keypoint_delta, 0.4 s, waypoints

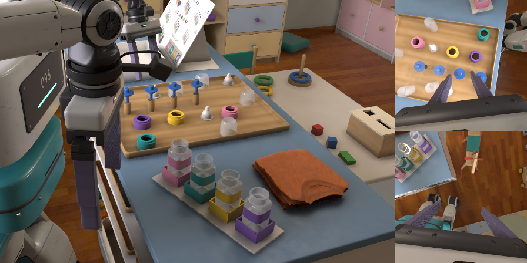R -118 437 546, 0 100 0, -6 0 -100, 128. L -128 623 1370, 18 96 -22, -76 0 -64, 58. Base. Camera 760, 3 52 85, 100 -5 0

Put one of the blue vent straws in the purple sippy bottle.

R500500500 L495501512505500499501499503 B500500500
